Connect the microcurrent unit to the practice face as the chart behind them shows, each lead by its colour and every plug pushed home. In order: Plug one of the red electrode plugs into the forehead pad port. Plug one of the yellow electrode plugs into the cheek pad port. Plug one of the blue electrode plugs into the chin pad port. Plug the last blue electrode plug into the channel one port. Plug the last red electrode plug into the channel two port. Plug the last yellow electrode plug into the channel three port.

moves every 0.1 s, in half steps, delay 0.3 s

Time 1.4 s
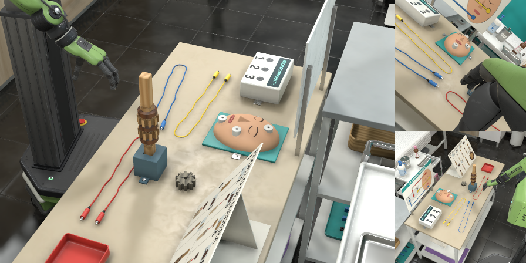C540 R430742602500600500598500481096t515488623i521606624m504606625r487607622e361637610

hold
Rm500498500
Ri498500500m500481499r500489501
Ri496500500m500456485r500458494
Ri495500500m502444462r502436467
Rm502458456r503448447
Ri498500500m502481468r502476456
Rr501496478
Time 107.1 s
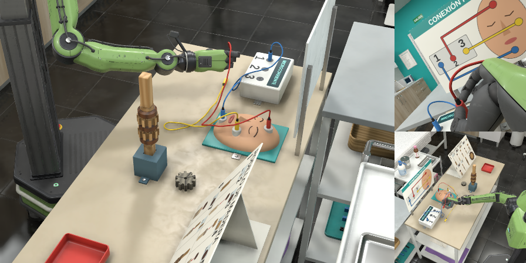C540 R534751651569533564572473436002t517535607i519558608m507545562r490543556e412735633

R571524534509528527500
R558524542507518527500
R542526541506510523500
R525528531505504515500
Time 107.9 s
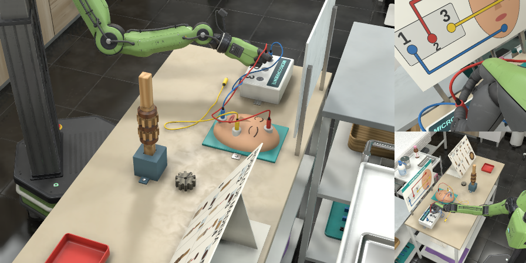C540 R558761662575550544552497414002t517535607i519558608m507545562r490543556e436744660

Rm500500501r500500501
hold
hold
R498502498498498500500
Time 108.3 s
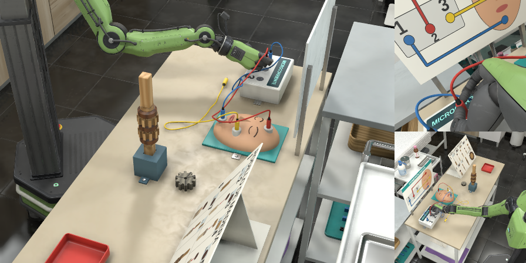C540 R558764662574551544552498415002t517534607i518558608m507545562r490543555e436744661

R496504498496498500500
hold
hold
R500504500
R500508500
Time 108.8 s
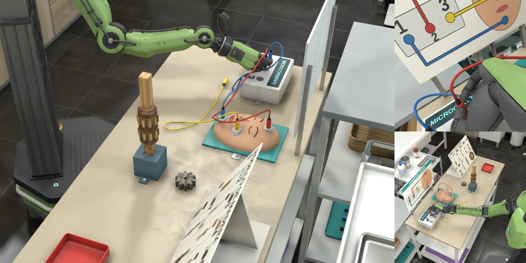C540 R558764662574552544553497415002t517534607i518558608m507545563r490543556e435744661

R500508500
R500506500
R500506502
hold
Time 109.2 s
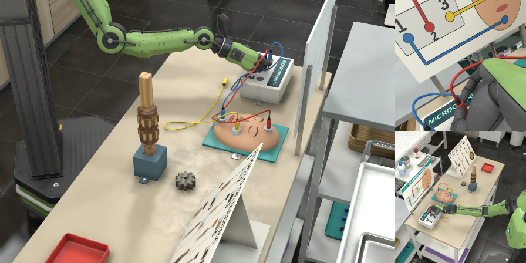C540 R558765662573552544553497415002t517534607i518558608m507545563r490543556e435744661

R500504500500500500500
R500506500
Rt501505497
R500504500t501507497i501494497
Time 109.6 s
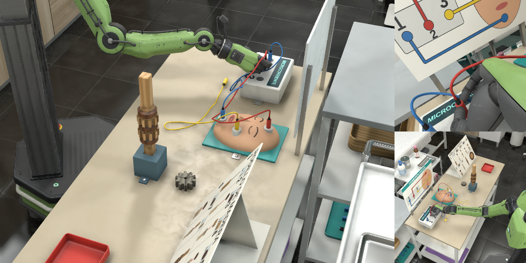C540 R558766662573552544553497415002t517534607i518558608m507545563r490543556e435744661

Ri502493496
Rt501508496i502492496
Rt501511494i502489494
R500502500498500504500t502518490i503484490
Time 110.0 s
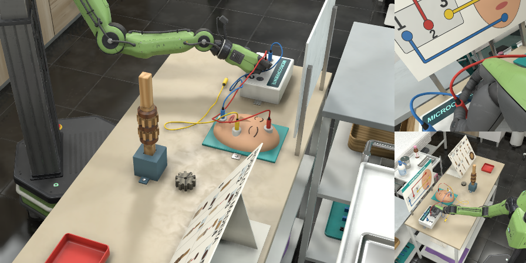C540 R558766662573552544553497415002t518534606i518558608m507545563r490543556e435744661

R500502500495500506500t502521487i503481487
R502502500497500506500
R500504500497500506500
R500504500495500508500m500500499
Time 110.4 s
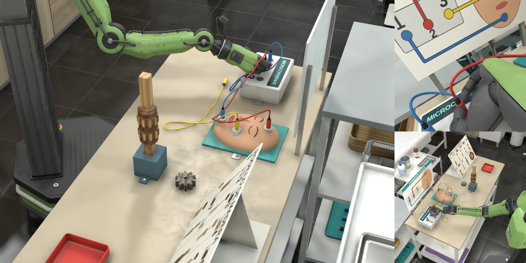C540 R558767662573553543553497415002t518534607i518558608m507545563r490543556e436744661

R500506500495500512500r500500499
R500506500493500513500
R500508500493500511500
R500508500497500508500
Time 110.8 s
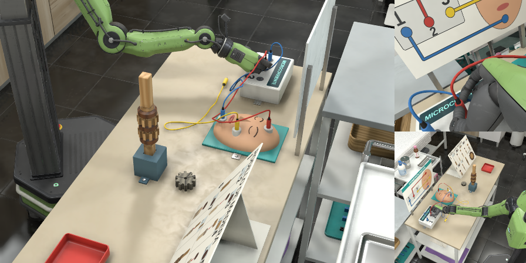C540 R558767662570558541553496415002t519534607i519558608m507545563r490543556e437744662

hold
hold
R498510498500500502500
R498512498
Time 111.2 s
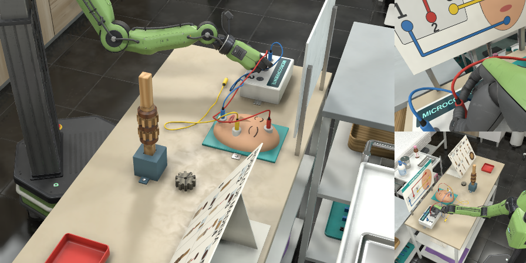C540 R558767662567563539553497415002t519535607i519558608m507545562r490543555e438743662

R498516498
R498518498
R496520498
R496522498
R498524498
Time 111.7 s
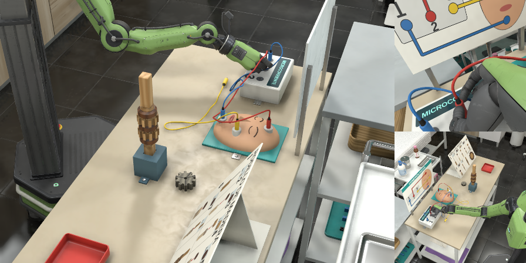C540 R558768662567563539553497415002t519535607i519558608m507545562r490543555e438743662

R500524498
R500524498500500504500
R498522498
R498520498500500502500
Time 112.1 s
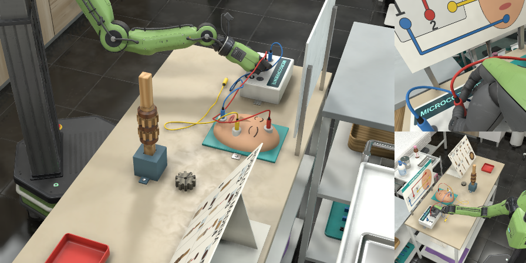C540 R557769662567563539553497415002t520535607i519558608m507545562r490543555e438743663

hold
hold
hold
R500510498
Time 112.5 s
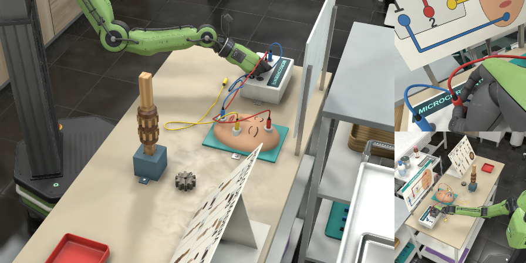C540 R557770662567563539553496416002t520535606i519558608m507545562r490543555e438744663

R502506498
R502504498
hold
hold
Rt500519488i503483488m500500501r500500501
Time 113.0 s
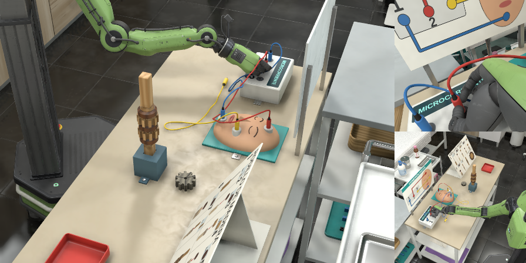C540 R557770662566564539553497415002t520535607i519557608m507545562r490543555e438744663

Rt499510494i501492494m500499505r500498505
Rt498498499i499504499m500498508r500499505
Rt498493502i499509500m500500506r500497507
Rt498491502i499509500m500500506r500498507
Rt499493501m500500505r500498505
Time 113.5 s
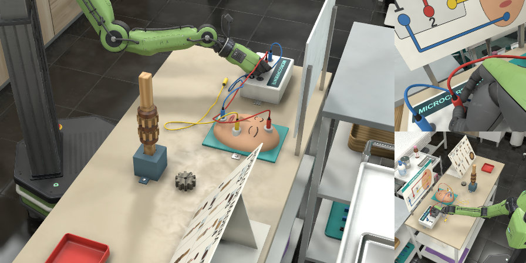C540 R557770662566564539553497415001t520535606i519558607m507543567r490542559e438744663

Rt499498499i499502500r500500504
Rr500501505
Ri500499500r499502505
Ri500499500
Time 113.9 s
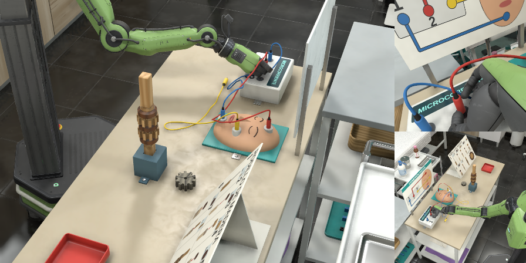C540 R557770662566564539553497415014t517527607i517567607m507543574r490539564e438744663

hold
Rr500501501
Rr500501500
R502502500
R502496500r501501500
